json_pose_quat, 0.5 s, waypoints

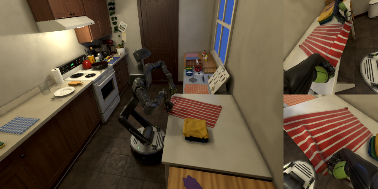R 299 -140 859, -34 16 -93, 94 13 -32, 0, tips 16 45 122, 21 58 126, 4 54 123, -12 52 121, -28 53 109. L 316 173 859, -9 2 -100, -64 77 8, 0, tips 15 -43 124, 22 -53 126, 4 -50 125, -13 -51 121, -28 -53 109. Base. Camera 459 -1439 1795, -27 83 -49, 96 24 -11
{"right": {"position": [0.299, -0.140, 0.859], "rotation": [0.183, -0.657, -0.729, 0.056], "gripper": 0.000, "thumb": [0.016, 0.045, 0.122], "index": [0.021, 0.058, 0.126], "middle": [0.004, 0.054, 0.123], "ring": [-0.012, 0.052, 0.121], "little": [-0.028, 0.053, 0.109]}, "left": {"position": [0.316, 0.173, 0.859], "rotation": [0.041, 0.341, -0.939, -0.025], "gripper": 0.000, "thumb": [0.015, -0.043, 0.124], "index": [0.022, -0.053, 0.126], "middle": [0.004, -0.050, 0.125], "ring": [-0.013, -0.051, 0.121], "little": [-0.028, -0.053, 0.109]}, "base": [0.000, 0.000, 0.000]}

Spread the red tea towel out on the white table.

{"right": {"position": [0.297, -0.140, 0.860], "rotation": [0.183, -0.657, -0.730, 0.056], "thumb": [0.017, 0.057, 0.116], "index": [0.020, 0.046, 0.121], "middle": [0.004, 0.052, 0.123]}, "left": {"position": [0.314, 0.173, 0.860], "thumb": [0.016, -0.047, 0.123], "index": [0.021, -0.049, 0.124], "middle": [0.004, -0.049, 0.124], "little": [-0.028, -0.052, 0.109]}, "base": [0.001, 0.000, 0.000]}
